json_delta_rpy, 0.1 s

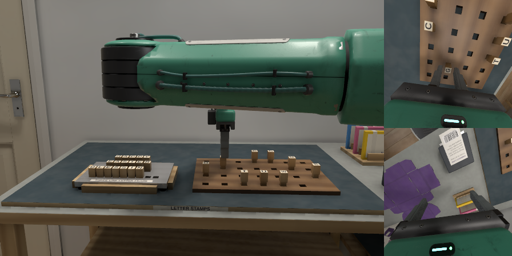R 574 64 246, 0 0 -100, 0 100 0, 110. L 456 586 70, 0 -1 -100, -97 -24 0, 29. Base. Camera -357 418 320, 93 30 -22, 30 -95 -1

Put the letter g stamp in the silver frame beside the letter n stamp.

{"left": {"position": {"x": -0.1, "y": -0.3, "z": -5.6}}}
